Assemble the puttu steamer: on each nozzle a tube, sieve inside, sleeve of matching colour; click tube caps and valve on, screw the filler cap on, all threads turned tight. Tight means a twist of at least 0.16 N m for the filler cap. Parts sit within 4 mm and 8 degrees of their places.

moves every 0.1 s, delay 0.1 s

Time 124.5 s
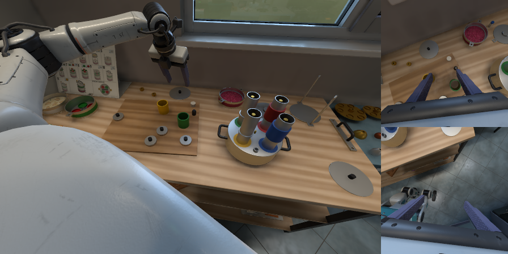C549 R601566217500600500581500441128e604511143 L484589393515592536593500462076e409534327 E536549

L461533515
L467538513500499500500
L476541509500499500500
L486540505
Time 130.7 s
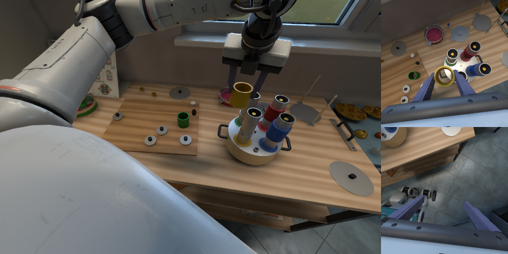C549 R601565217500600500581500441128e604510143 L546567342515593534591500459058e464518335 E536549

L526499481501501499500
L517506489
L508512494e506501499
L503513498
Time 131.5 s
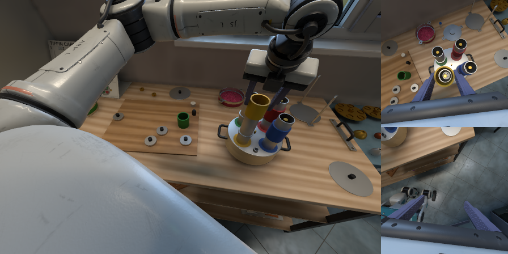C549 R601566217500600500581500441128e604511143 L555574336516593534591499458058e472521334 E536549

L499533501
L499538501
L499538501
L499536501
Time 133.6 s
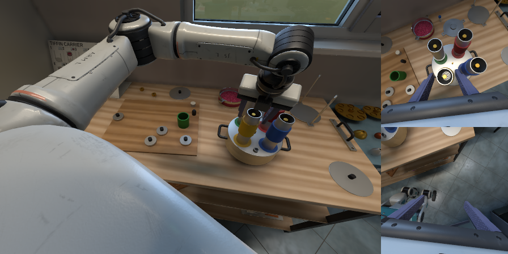C549 R601566217500600500580500441128e604511143 L554583336516593534591500458068e472525334 E536549

L494471504499500500508
L483483511499499500500
L471492518500499500500
L463501524500499500500e460500507
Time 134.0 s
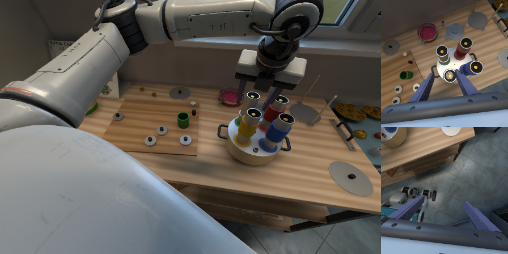C549 R601566217500600500581500441128e604511143 L547574340516593534591500459076e464522336 E536549

L458508527500499500500
L457513527500498500500
L457515527
L458517526500499501500
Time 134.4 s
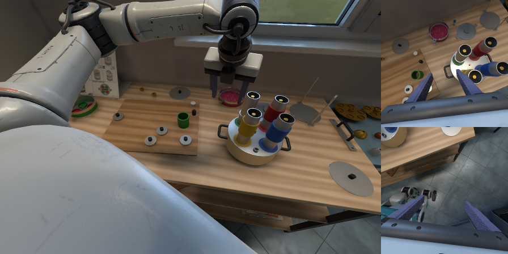C549 R601566217500600500581500441128e604511143 L528578352515593534592499460076e444525338 E536549

L459519526500499501500
L459522526500498501500
L460524525
L462527523500499500500
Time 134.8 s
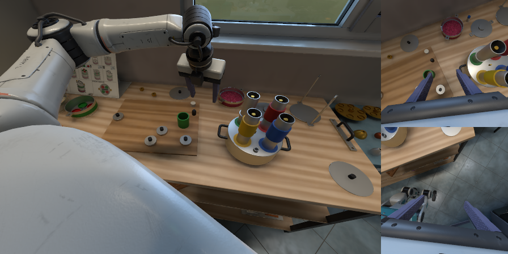C549 R601566217500600500581500441128e604511143 L510588364514593534593500462076e426531335 E536549

L465530522500499500500
L469535520e475509489
L473540517501499500500e481508490
L481541512
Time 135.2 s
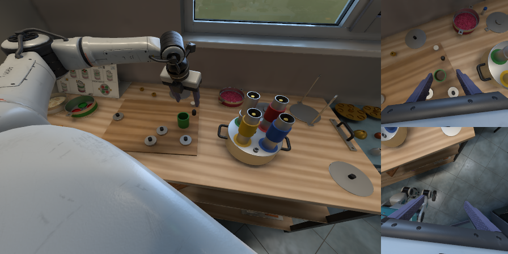C549 R601566217500600500581500441128e604511143 L496603373514593535593500463076e414536330 E536549

L489538507500499500500
L495528503
L498517500
L500507500
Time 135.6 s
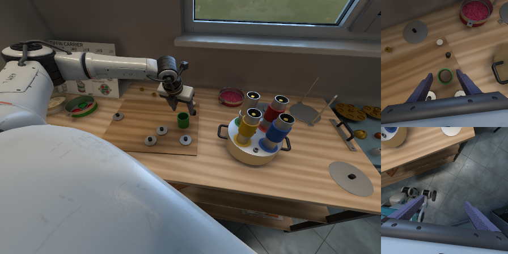C549 R601566217500600500581500441128e604511143 L493616374514593535593500464076e413540329 E536549

hold
hold
L500500500
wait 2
L500507500
L500514500
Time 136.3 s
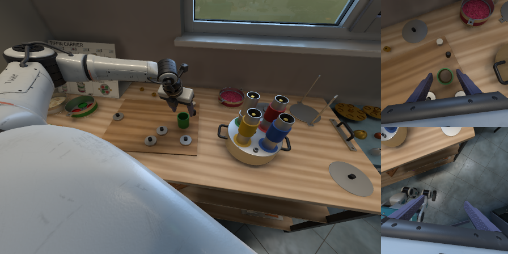C549 R601566217500600500581500441128e604511143 L493617375514593535593500464076e414540330 E536549

L501520499
L501522499
L500518500
L499511500
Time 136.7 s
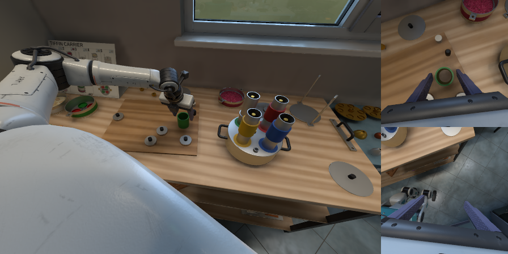C549 R601566217500600500581500441128e604511143 L493626374513593535593500464076e415543330 E536549

L500505499
hold
L500500500
L500500500500500500472
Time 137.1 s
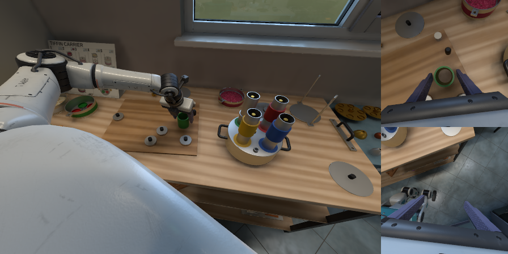C549 R601566217500600500581500441128e604511143 L493628374514593535593500464076e415543330 E536549

hold
hold
hold
hold
hold
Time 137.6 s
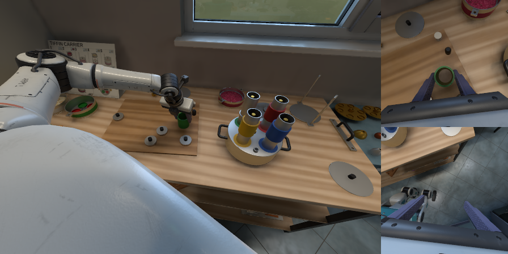C549 R601566217500600500581500441128e604511143 L493628374514593535593500464058e415543330 E536549

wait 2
L500491500
L501481500
L505467500
L511457498e503484503
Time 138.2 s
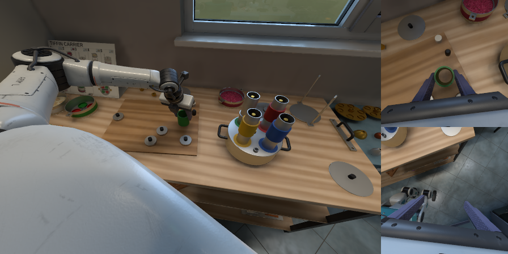C549 R601566217500600500581500441128e604511143 L494619374514593535593500464058e415541330 E536549

L519453496e513484507
L527456494500499501500
L533459493
L536461493500499500500
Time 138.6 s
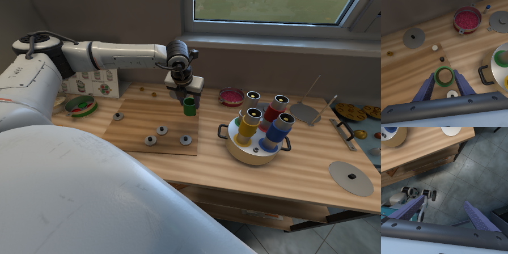C549 R601566217500600500581500441128e604511143 L505600372513593535594501465058e423535334 E536549

L538464492
L540466491500499500500
L541467491
L541469492500499499500
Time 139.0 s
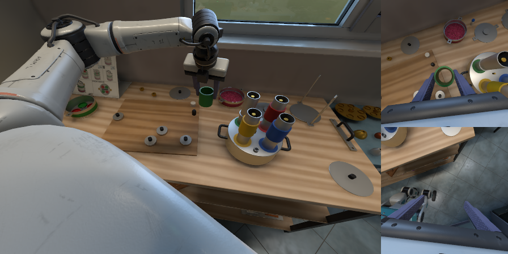C549 R601566217500600500581500441128e604511143 L523584368512593535594501466058e440529338 E536549

L539472492e540484501
L534476493501499500500e534482498
L524482495501499500500e525487497
L514490497e515494498
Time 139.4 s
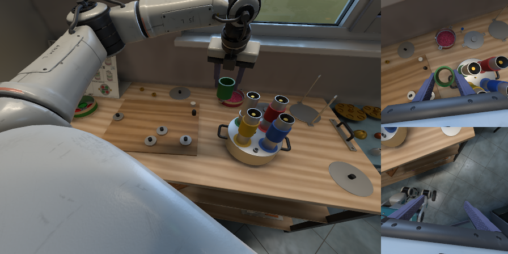C549 R601566217500600500581500441128e604511143 L536574365512593536595501468058e453523337 E536549

L506495499e506500500
L502498500e502500500
hold
hold
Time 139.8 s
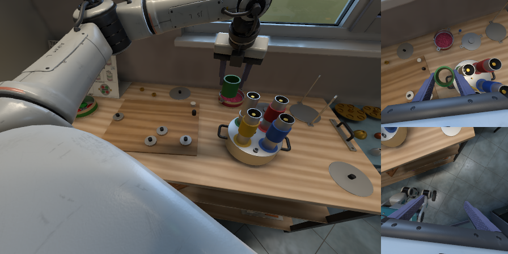C549 R601566217500600500581500441128e604511143 L539572364512593535595500468058e457522337 E536549

hold
hold
L507497499
L516493497
L529489494
